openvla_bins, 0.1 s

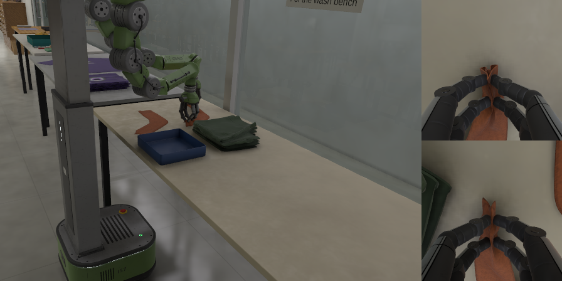R -115 -115 1916, -6 93 37, -89 -22 41, 0, tips 19 -7 146, 18 9 147, -18 8 147, -18 -8 147. L -112 -226 2193, -5 93 37, 89 -13 45, 0, tips 18 4 147, 18 -12 147, -18 -7 147, -18 9 147. Base. Camera 1459, 6 -92 -38

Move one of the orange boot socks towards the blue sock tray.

128 124 126 128 128 128 0 128 128 128 128 128 128 128 128 128 128 128 128 127 124 126 128 128 128 0 128 128 128 128 128 128 128 128 128 128 128 128 128 128 128
